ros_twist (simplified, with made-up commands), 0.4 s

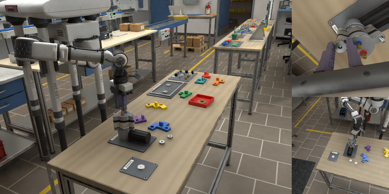R 543 -66 146, -1 -1 -100, 99 -12 -1, 23. Base. Camera 1315 -788 628, -60 70 -39, 76 64 -4

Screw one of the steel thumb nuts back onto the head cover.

twist: {linear: {x: -0.001, y: -0.001, z: -0.001}, angular: {x: -0.01, y: 0.01, z: -0.04}}
gripper: {position: 0.038}
cmd_vel: {linear: {x: 0.000, y: 0.000}, angular: {z: 0.000}}
